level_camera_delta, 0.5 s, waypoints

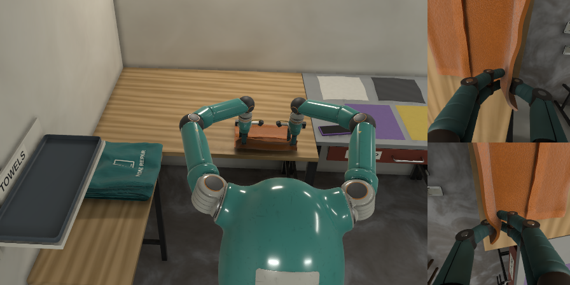R 361 1214 1498, 1 98 20, 4 -20 98, 0, tips 0 -7 146, 12 5 147, -12 5 148. L 141 1215 1513, 1 98 21, -4 21 -98, 0, tips 0 15 143, 12 2 145, -12 2 145. Base. Camera 2074, 0 63 78, 100 0 0

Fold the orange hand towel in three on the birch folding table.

R500501501500500500501t500528483i500480489m500478488 L500501501500500500500t500481491i500515491m500516491 B594500504
